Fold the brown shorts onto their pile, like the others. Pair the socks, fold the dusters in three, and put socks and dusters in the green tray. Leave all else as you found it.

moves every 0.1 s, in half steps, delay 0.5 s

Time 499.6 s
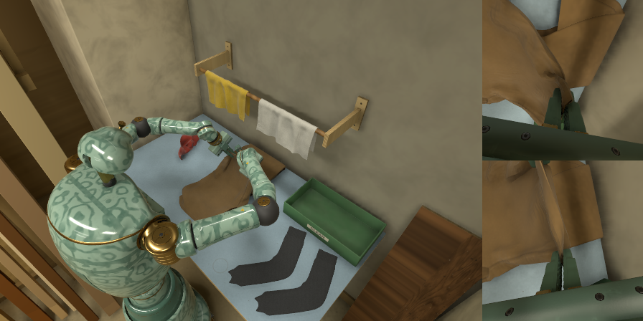C545 R506746485512583554563451561005e512688385 L484746509554583511563451561006e381697508

R520532515503502495500e493522513 L513532520505498496500
R520534512503500495500e494524512 L515534519505500496500
R520530512503500495500e495522509 L515530519505500496500
R516526510503502495500e495520509 L510526515505498496500
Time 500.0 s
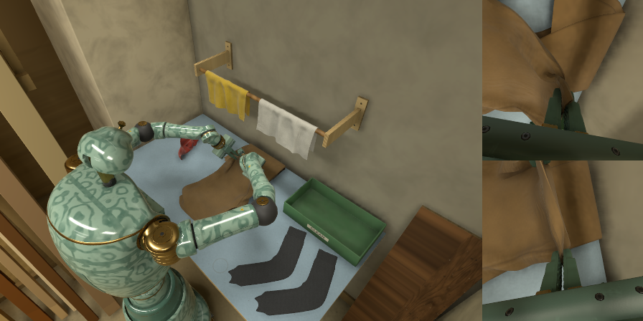C545 R510753489515582556561448560005e511692387 L488753513556582513561448559006e384702505

R513516507e495512507 L506516513
R507508502e497506502
hold
hold
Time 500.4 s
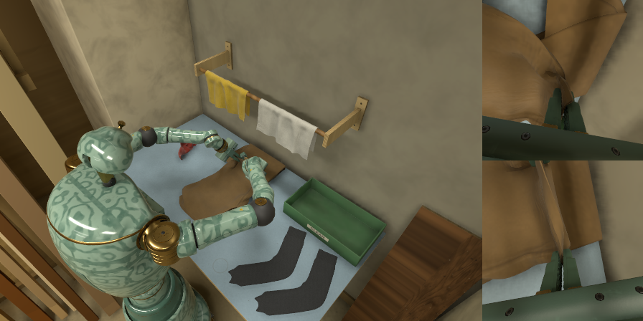C545 R514760493517580558559445559005e510697390 L491761516559579516560444558006e387707503

hold
R503496498502500499515
L498496504
hold
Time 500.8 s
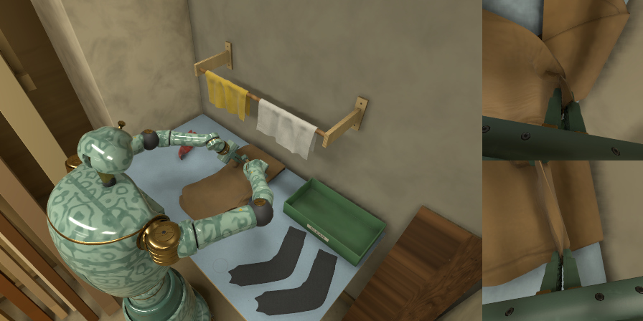C545 R516764494518579559559443558005e509700392 L493764518560578517559443557006e389710501

hold
R496490495500502500514
R494474487
R492454471500500500506
R484438454
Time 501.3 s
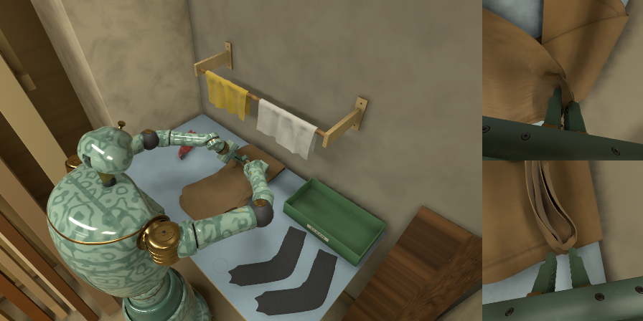C545 R516764494518578560558442557020e509701391 L493764518559579517559443557006e388710501

R475446446496494501500 L499498498
R469470448487482500500
R465490453483472501503
R462496456482470499500
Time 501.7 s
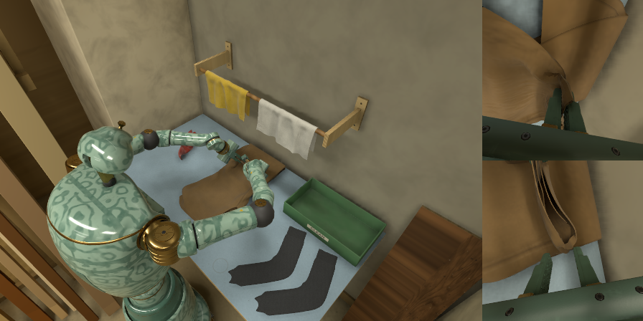C545 R516762493519578559559442557034e510699390 L493764518559579517559443557006e389710501

R463496453482470499500
R461496452482468499500
R462496449480468501500
R460498450480470501500
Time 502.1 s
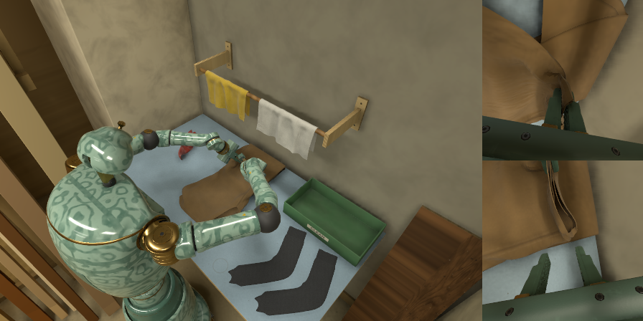C545 R511752483516580558555444562040e513692381 L493764518559578518559443557006e389710501

R461500452480470501504
R461500452480468501500e499478493
R463498453482468499505e498476497
R464498455482470499500
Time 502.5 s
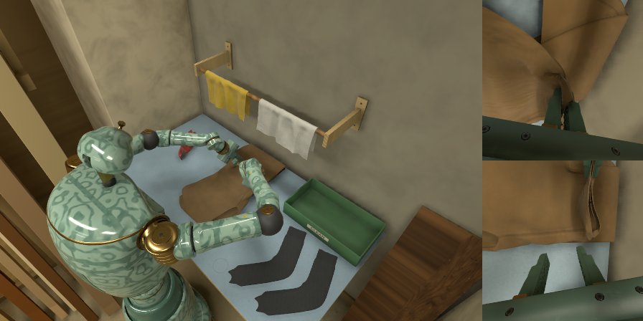C545 R504751473505587549539453579043e514688376 L493764518559578517559443557006e389710501

R467500455480470501500
R469500458480470501500
R470498462483470501500
R473498466484470500503
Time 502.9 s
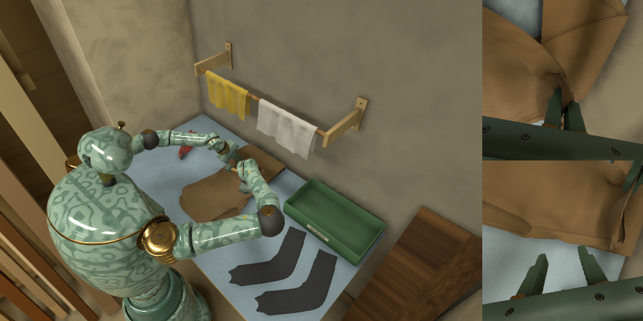C545 R495751461495594535517466593048e514682372 L493764518559578517559443557006e389710501

R473500470490468497500
R471502477498466497500
R471504480502466496500
R469506484503466495500
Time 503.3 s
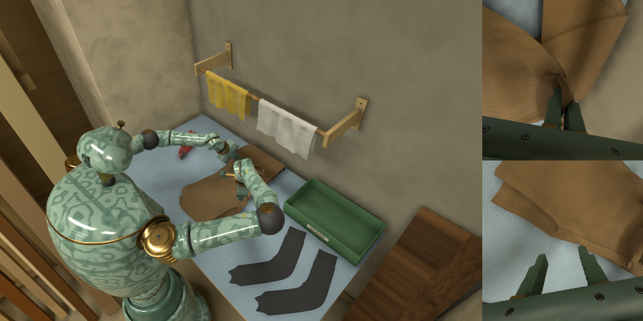C545 R490751453490597522498478597048e514680372 L493764518559578517559443557006e389710500

R467508488503466495500
R465510492505466496500
R464512493505466496500
R463512496503466495500
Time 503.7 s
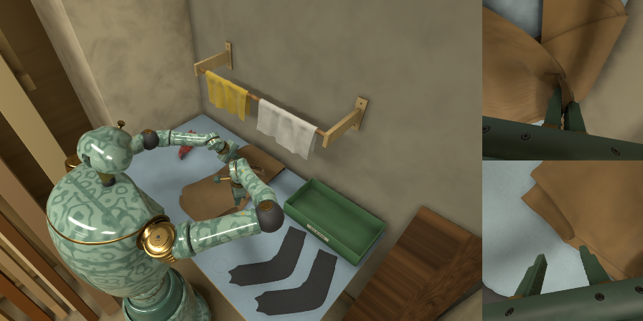C545 R484751446488598513475484595051e514678373 L493764518559578517559443557006e389710500

R468512498502470496500
R474508500503478498500
R484504500502486499500
R494502499
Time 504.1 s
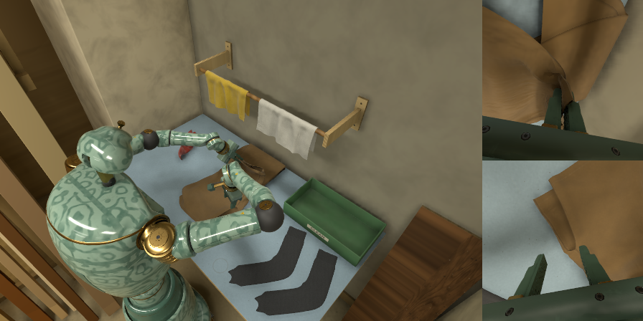C545 R476754443488598513448483584051e513678374 L493764518559578517559443557006e389710500

R499500498500498500500
hold
hold
hold
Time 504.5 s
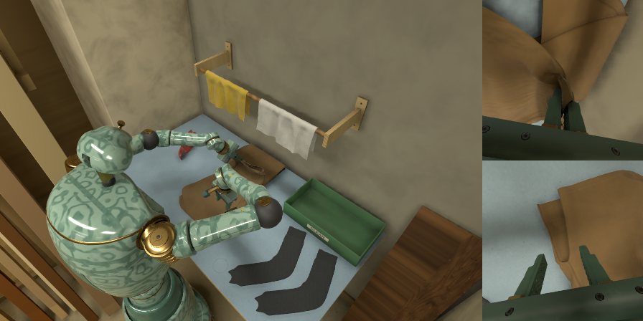C545 R471756443488598512433483572051e513679377 L493764518559578517559443557006e389710500

R493508508499500498500
R487520516498500497500
R482530522493500495500
R480536526492500493500
R480542523493500491500
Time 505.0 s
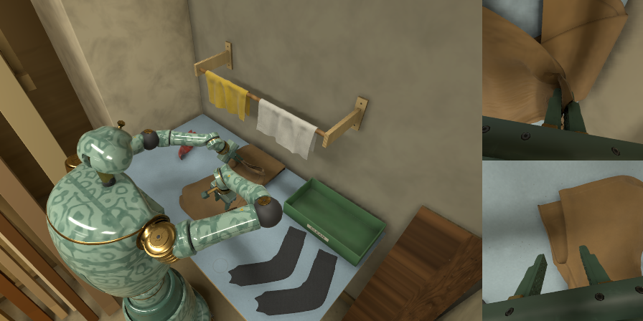C545 R470756443488598512431483570051e513679377 L493764518559578517559443557006e389710500

R482544519493500491500
R485544517494500492500
R490544513494500492500
R495546507495500494500
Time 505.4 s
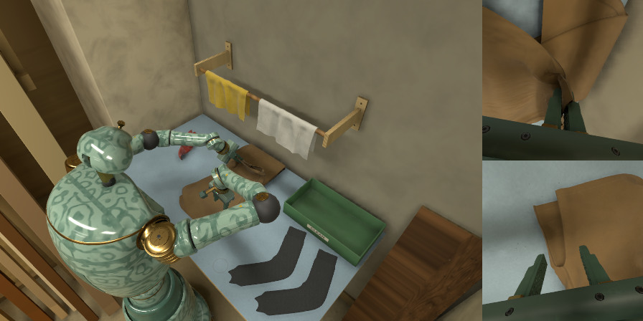C545 R467761446491599509430487571051e510681387 L493764518559579518559443557006e389709500

R497546502495500494500
R499548498
R499546498
R500540500
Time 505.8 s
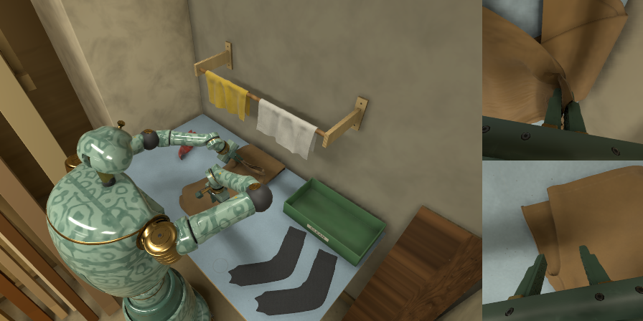C545 R464771451497600503430495571051e506685398 L493764518559579518559443557006e389709500

R499530498
R500514500500500500500
hold
hold
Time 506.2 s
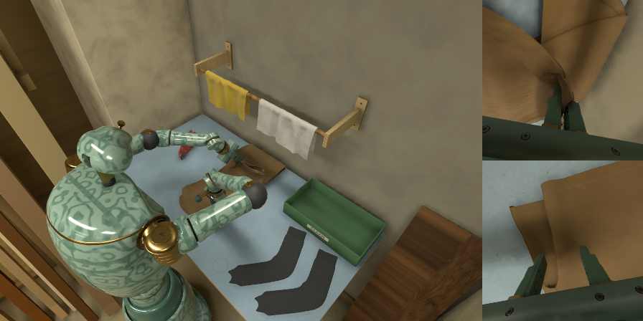C545 R463780451500600500430500571051e504689402 L493764518559578518559443557006e389709500

R499498498
hold
R499500498
hold
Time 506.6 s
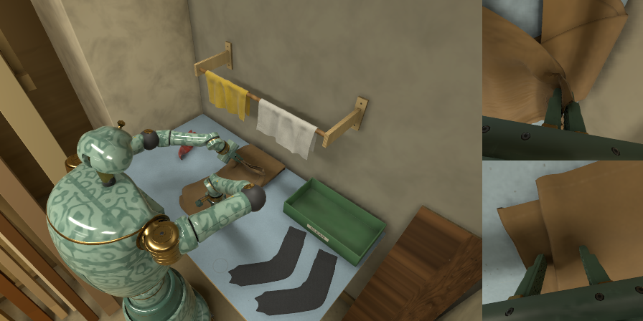C545 R463786451500600500430500571051e503694403 L493764518559578517559443557006e389710500

R500502500
R500500500
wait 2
R499500498
hold
R500502500
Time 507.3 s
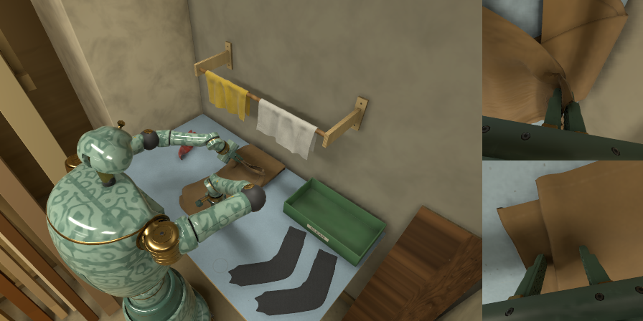C545 R464787451500600500430500571051e503694403 L493764518559578517559443557006e389710500

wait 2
R499498498
hold
R500500500
hold
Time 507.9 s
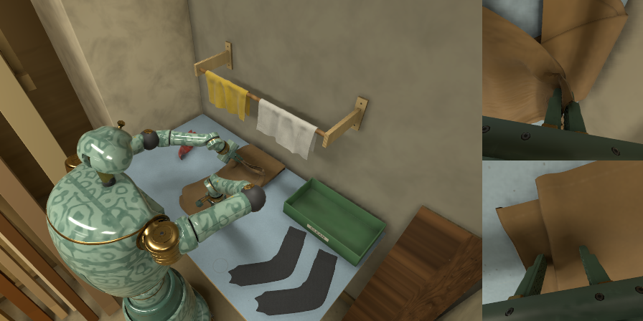C545 R464787451500600500430500571051e503694403 L493764518559578518559443557006e389710500

hold
R499500498
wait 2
R497500502500500500495
R495500504500500500490
R495498504
R495498504500502500495
R495500504
R495500504500500500495
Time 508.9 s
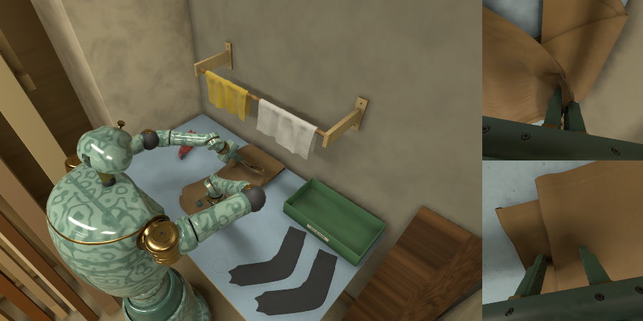C545 R463787451500600500430500571051e503694403 L493764518559578518559443557006e389710500

R495498504
R494498502500500500494
R492500503
R494500505500500500495
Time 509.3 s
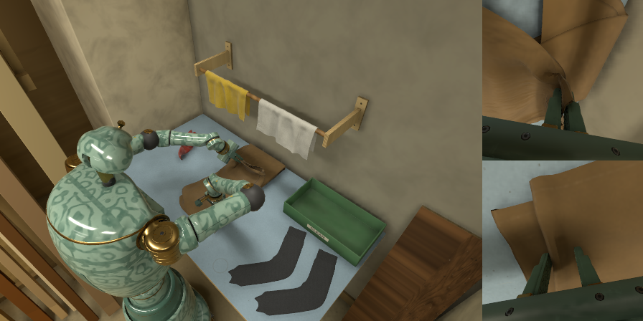C545 R463787452500600500430500572036e502695404 L493764518559578518559443557006e389710500

R495500504
R495500504500500500495
R495500504
R495500504500500500495
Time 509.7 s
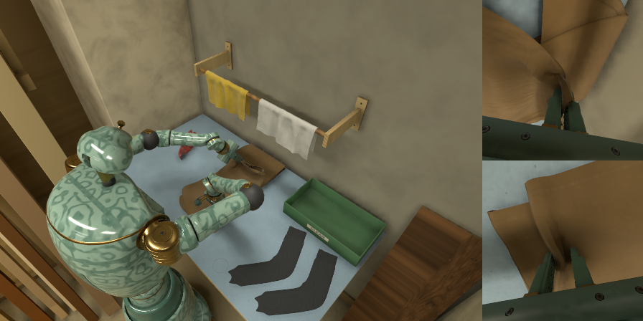C545 R462787453500600500430500572025e502695405 L493764518559578518559443557006e389710500

R495500504
R495500504500500500497
hold
R499502498500500500504
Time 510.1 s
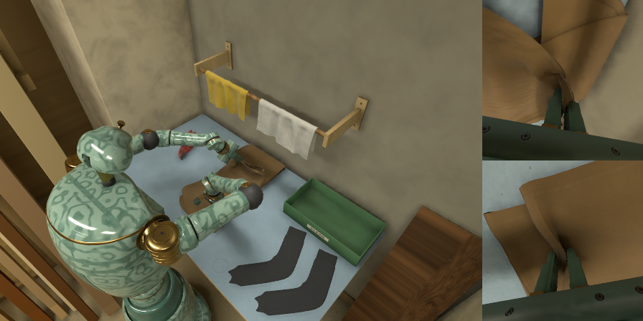C545 R461787454500600500430500572015e501695406 L493764518559578518559443557006e389710500

hold
R499500498
hold
hold
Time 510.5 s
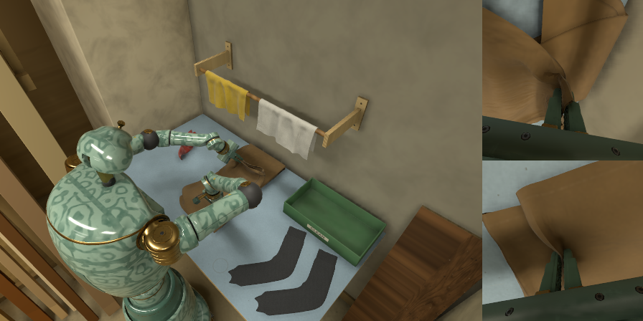C545 R460787455500600500430500572006e500695407 L493764518559578517559443557006e389710500

R499498498500500500497
hold
R500500500
hold
R499500498500500500495
hold
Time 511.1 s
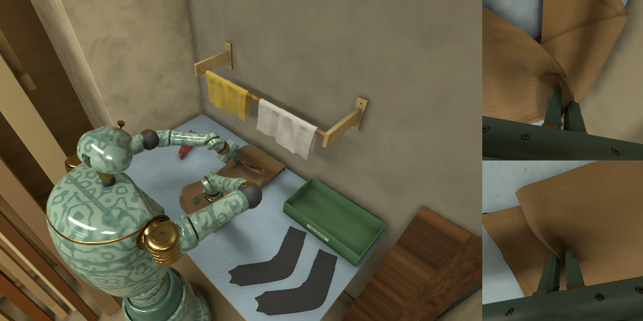C545 R460787455500600500430500572010e500695407 L493764518559578517559443557006e389710500

hold
hold
hold
hold
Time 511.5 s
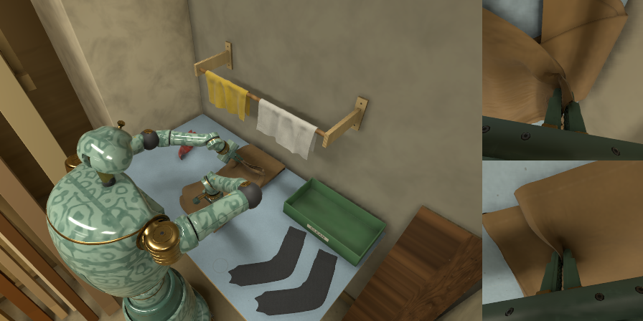C545 R460787455500600500430500572003e500695407 L493764518559578518559443557006e389710500

R502492499
R503484498
R505476496
R506476495
R509482493
R511490491
R513496490
R513498487
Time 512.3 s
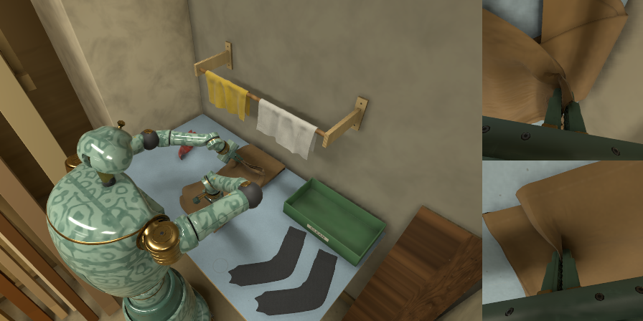C545 R460786455500600500430500572003e500694406 L493764518559578517559443557006e389710500

R516500485
R519500482
R522502483
R523504481
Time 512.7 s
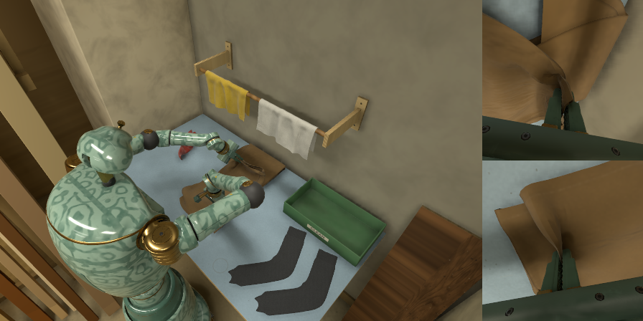C545 R462782454500600500430500572003e503691404 L493764518559578517559443557006e389710500

R518504483
R513502487
R507500492
hold
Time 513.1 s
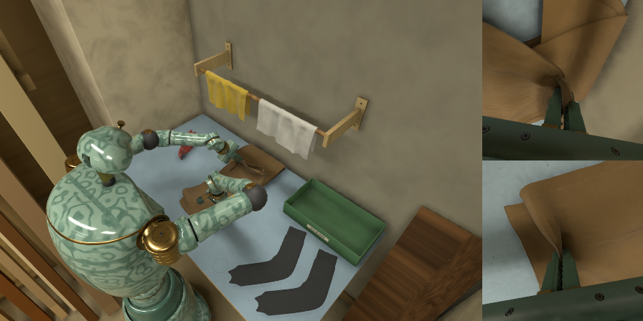C545 R466782450500600500430500572003e505691400 L493764518559578517559443557006e389710500

hold
hold
R505504493500500500510
R513502487500500500528
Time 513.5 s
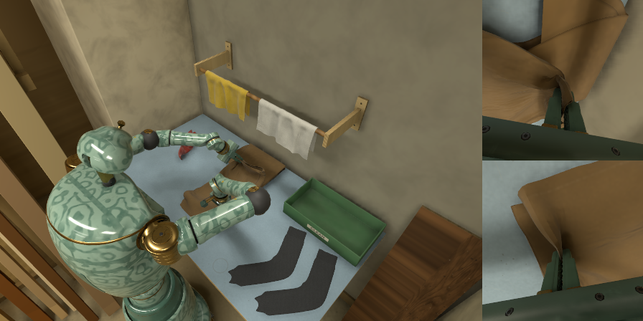C545 R470783448500600500430500572003e506691397 L493764518559579517559443557006e389710500

R519482482
R523458484502500499510
R526442487503504500500
R528438490504512502503
R529444495508522504500
